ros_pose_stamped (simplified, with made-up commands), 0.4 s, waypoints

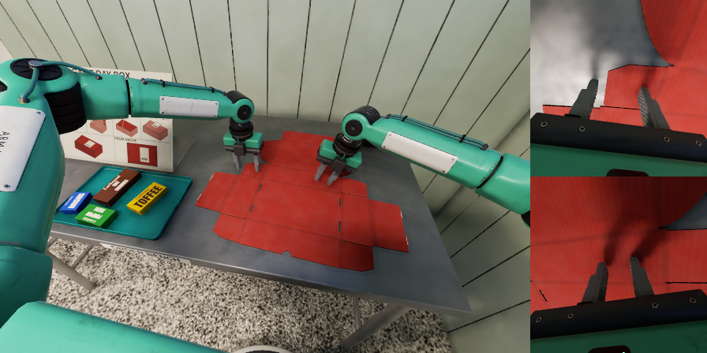R 648 -60 20, 2 25 -97, -4 -97 -25, 31. L 660 186 15, 0 -8 -100, -5 -100 8, 55. Base. Head 12 44. Camera 133 17 501, 70 15 -70, 21 -98 0
right_pose: {position: {x: 0.6477, y: -0.0599, z: 0.0196}, orientation: {x: -0.992, y: 0.023, z: -0.008, w: 0.125}}
right_gripper: {position: 0.0307}
left_pose: {position: {x: 0.6597, y: 0.1860, z: 0.0150}, orientation: {x: 0.999, y: -0.027, z: 0.001, w: 0.041}}
left_gripper: {position: 0.0549}
base: {forward: 0.0000, left: 0.0000, turn_left: 0.000}
head: {pan: 0.208, tilt: 0.768}

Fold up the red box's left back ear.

right_pose: {position: {x: 0.6469, y: -0.0597, z: 0.0136}, orientation: {x: -0.992, y: 0.024, z: -0.004, w: 0.127}}
right_gripper: {position: 0.0310}
left_pose: {position: {x: 0.6593, y: 0.1718, z: 0.0111}, orientation: {x: 0.999, y: -0.027, z: -0.001, w: 0.045}}
left_gripper: {position: 0.0550}
base: {forward: 0.0000, left: 0.0002, turn_left: 0.001}
head: {pan: 0.209, tilt: 0.767}
